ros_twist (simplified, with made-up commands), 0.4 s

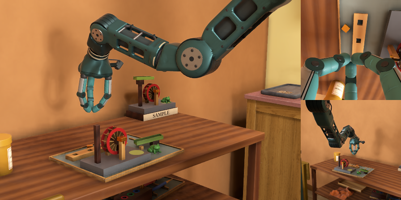R 576 301 143, 10 11 -99, -99 14 -8, 3, tips 0 -10 152, 8 5 152, -9 5 153. Camera -563 690 412, 87 -44 -21, -45 -89 0

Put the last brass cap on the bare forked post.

twist: {linear: {x: 0.076, y: 0.013, z: -0.003}, angular: {x: 0.01, y: -0.08, z: 0.27}}
gripper: {position: 0.004}
thumb: {thumb_x: 0.000, thumb_y: 0.000, thumb_z: 0.000}
index: {index_x: 0.000, index_y: 0.000, index_z: 0.000}
middle: {middle_x: 0.000, middle_y: 0.000, middle_z: 0.000}
